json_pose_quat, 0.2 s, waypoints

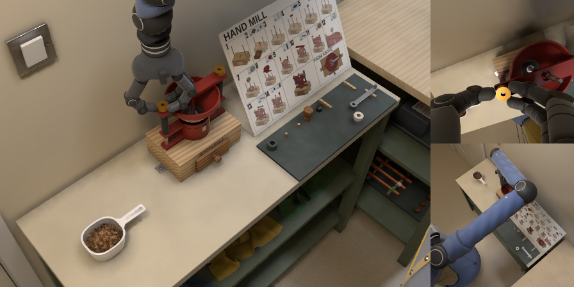R 791 -108 215, 1 0 -100, -62 -78 0, 20, tips 0 -23 159, 15 20 161, -15 19 160. Base. Camera 243 515 1095, 34 -53 -78, -84 -55 0
{"arm": {"position": [0.791, -0.108, 0.215], "rotation": [0.000, 0.944, -0.331, 0.006], "gripper": 0.020, "thumb": [0.000, -0.023, 0.159], "index": [0.015, 0.020, 0.161], "middle": [-0.015, 0.019, 0.160]}, "base": [0.000, 0.000, 0.000]}

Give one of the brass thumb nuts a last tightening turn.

{"arm": {"position": [0.792, -0.108, 0.215], "gripper": 0.012, "thumb": [0.000, -0.018, 0.156], "index": [0.015, 0.014, 0.158], "middle": [-0.015, 0.014, 0.158]}}
